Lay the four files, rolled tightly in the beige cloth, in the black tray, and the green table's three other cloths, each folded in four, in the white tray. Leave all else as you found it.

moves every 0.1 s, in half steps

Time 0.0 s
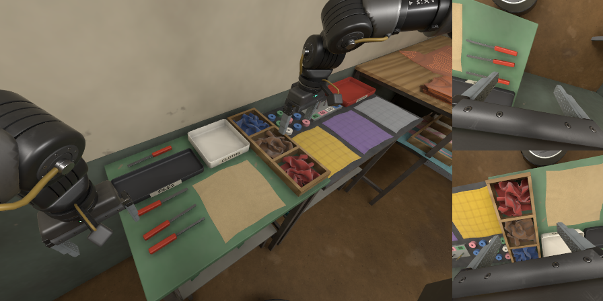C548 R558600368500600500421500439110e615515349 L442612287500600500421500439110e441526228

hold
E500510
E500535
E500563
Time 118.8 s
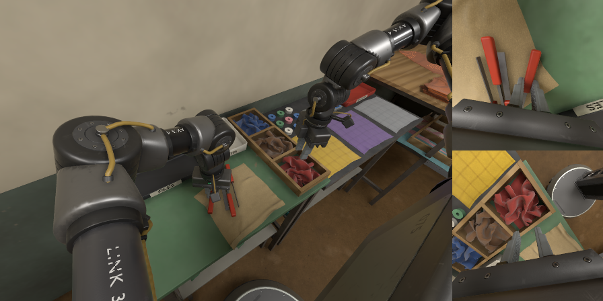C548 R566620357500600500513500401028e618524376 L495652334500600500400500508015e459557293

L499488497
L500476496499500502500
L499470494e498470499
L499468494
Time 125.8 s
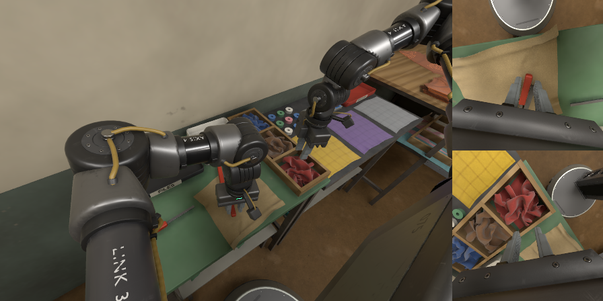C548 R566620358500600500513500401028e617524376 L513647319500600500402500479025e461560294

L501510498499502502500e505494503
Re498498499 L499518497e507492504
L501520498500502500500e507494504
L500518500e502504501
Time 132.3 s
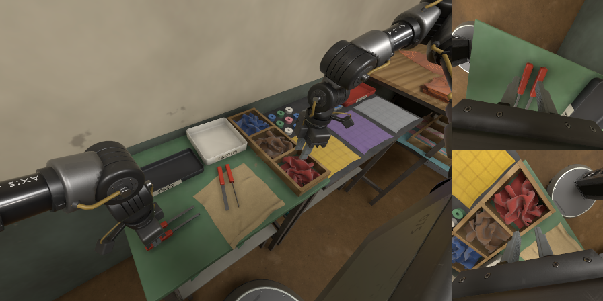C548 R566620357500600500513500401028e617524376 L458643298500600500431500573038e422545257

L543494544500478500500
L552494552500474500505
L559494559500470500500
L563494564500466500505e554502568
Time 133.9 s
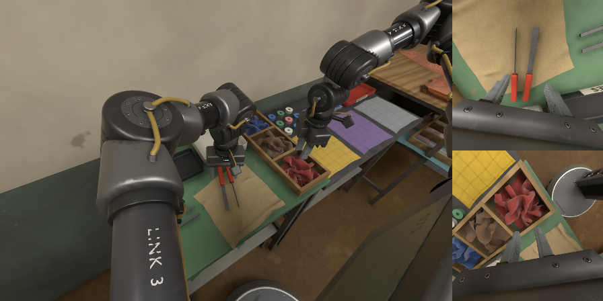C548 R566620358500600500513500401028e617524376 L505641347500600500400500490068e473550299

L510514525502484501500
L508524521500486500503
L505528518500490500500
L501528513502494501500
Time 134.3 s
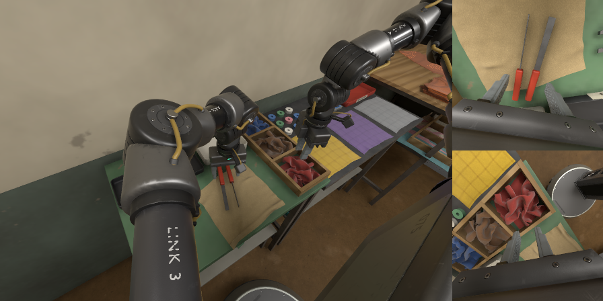C548 R566620358500600500513500401028e617524376 L506646351500600500402500481071e479555301

L500524504
L497518501500498500500
L496512500
L494508498
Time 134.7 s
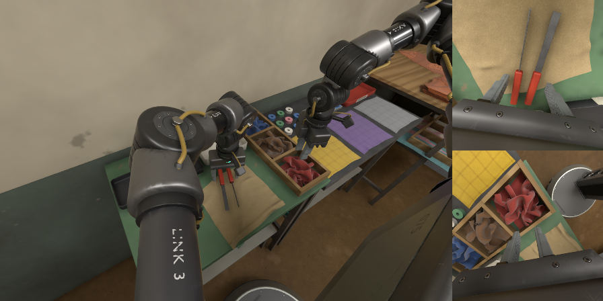C548 R566620357500600500513500401028e617524376 L506649352500600500402500480071e480558301

L492504497
L489502498
L488500497
L486500496
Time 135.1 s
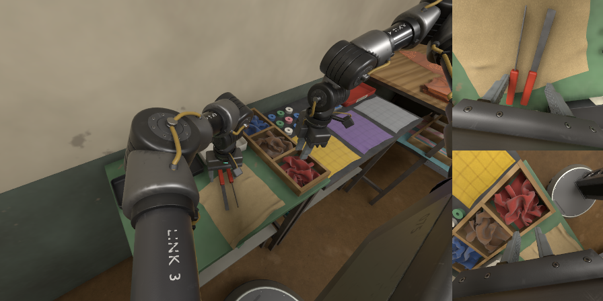C548 R566620357500600500513500401028e617524376 L504650351500600500402500480071e478558301

L486498496
L486498496
L489500498
L493500500e497494501
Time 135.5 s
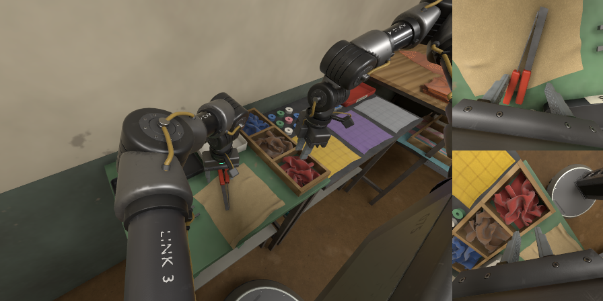C548 R566620357500600500513500401028e617524376 L501650351500600500402500480071e476558300

L496500500e500492500
hold
hold
hold
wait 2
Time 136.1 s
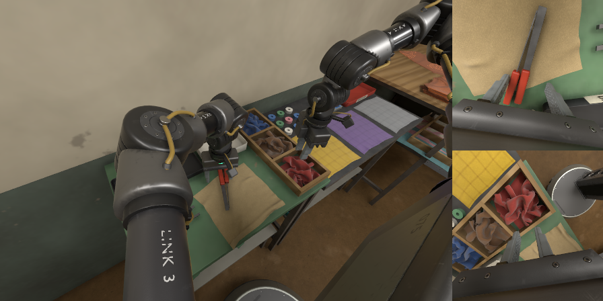C548 R566620357500600500513500401028e617524376 L501650351500600500402500480071e476557300

L509500501500504500491
L517500504500506500484
L520498506500508500500
L517500506501508498497
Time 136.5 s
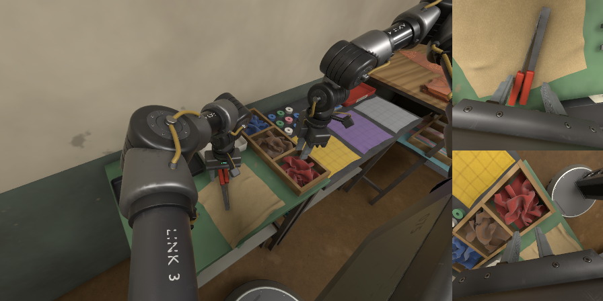C548 R566620357500600500513500401028e617524376 L503650351500600500401500483055e478557301

L512504503
L504508500
L500510500
L500510500
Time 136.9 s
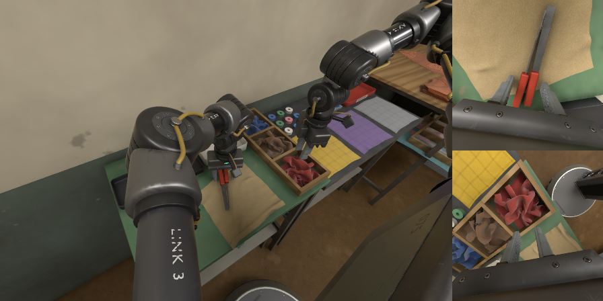C548 R566620357500600500513500401028e617524376 L505651352501600500401501486053e479558301

hold
hold
L498500499
hold
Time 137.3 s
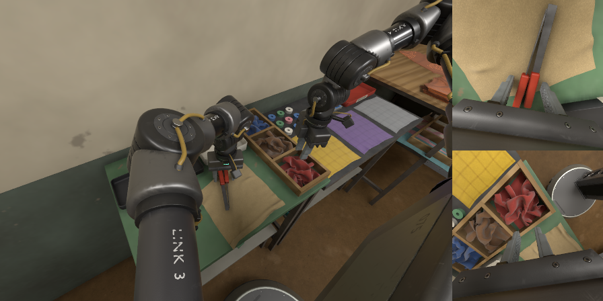C548 R566620357500600500513500401028e617524376 L505652352501600500401501486053e479559301

hold
hold
L500500500500500500481
hold
hold
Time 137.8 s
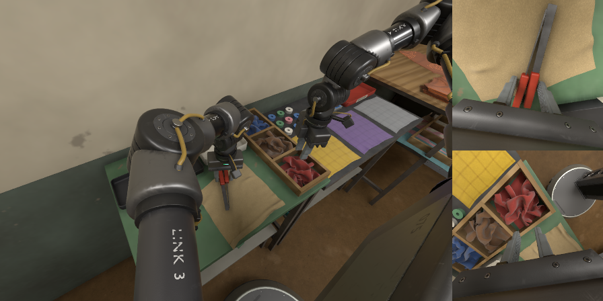C548 R566620358500600500513500401028e617524376 L505652352501600500401501486035e479559301

hold
hold
hold
L500498500500500500482
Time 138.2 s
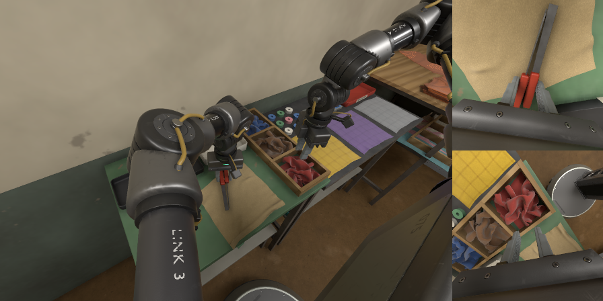C548 R566620358500600500513500401028e617524376 L505652352501600500401501486031e479559301

hold
hold
hold
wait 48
L498488499
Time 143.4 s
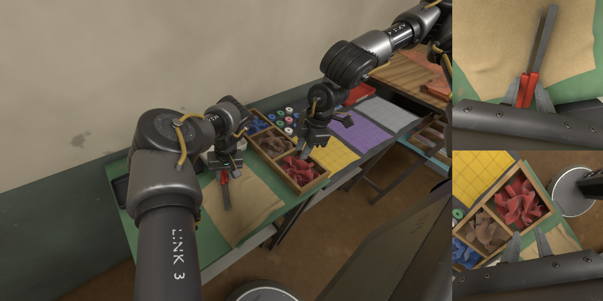C548 R566620358500600500513500401028e617524376 L505652352501600500401501486030e479559301

L498478499499500502500
L498472499
L503472499
L501480498500502500500
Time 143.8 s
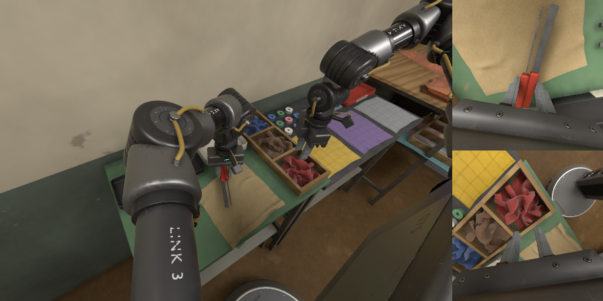C548 R566620358500600500513500401028e617524376 L505646352500600500401500486030e479555301

L502492497500504500500
L505498496500510500500
L508498498500516500500
L512498496500522500500
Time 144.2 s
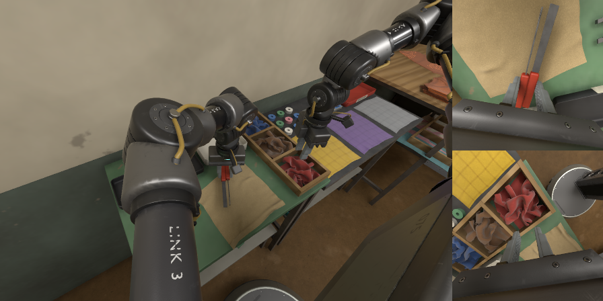C548 R566620358500600500513500401028e617524376 L506646351500600500400500495030e479554301

L513498494500526500500
L514498493502530501500
L517498492502532501500
L520498491500534500500
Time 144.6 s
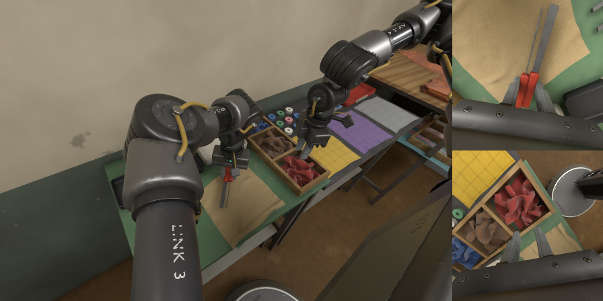C548 R566620357500600500513500401028e617524376 L509646350499600501401499517030e480553301

L520498491498536499500e511486502
L521500490500538500500e513480501
L521500490500538500500e509482501
L519498489500536500500e509488501
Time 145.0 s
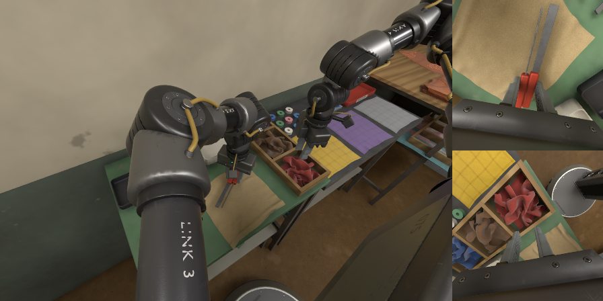C548 R566620358500600500513500401028e617524376 L514646348500600500410500543030e482549301

L518498490500536500500e504492500
L519500489500534500500e509490501
L518498490500530500500e504492500
L516500489500528500500e500500500
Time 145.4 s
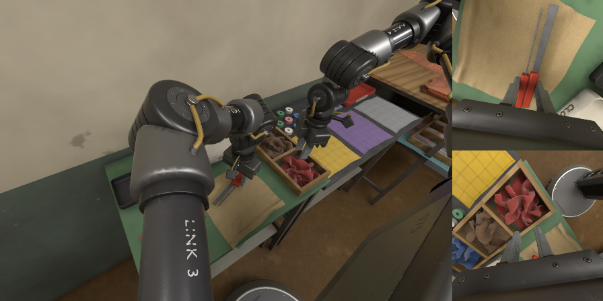C548 R566620358500600500513500401028e617524376 L517646346500600501423499563030e484548301

L516502489500526500500e497512501
L516506486500526500500e502510501
L514512485500524500500
L512516489500516500500
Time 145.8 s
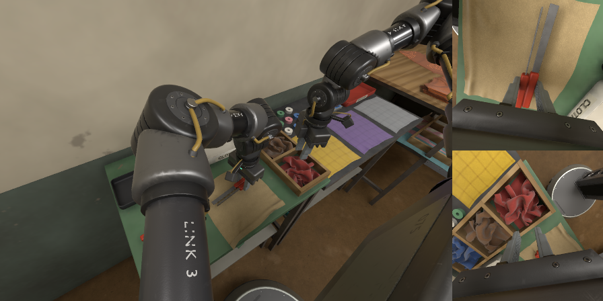C548 R566620358500600500513500401028e617524376 L521648343500600501435499576030e484549302

L509516494500508500500
L502516497500504500500
L498516499
L498512499e493522500
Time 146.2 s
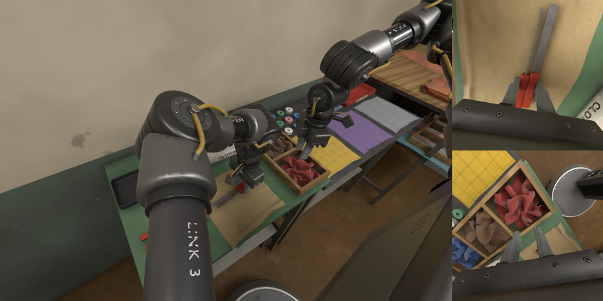C548 R566620358500600500513500401028e617524376 L521651342500600500438499578030e485552302

L500508500e493524500
L500506500
hold
hold
hold
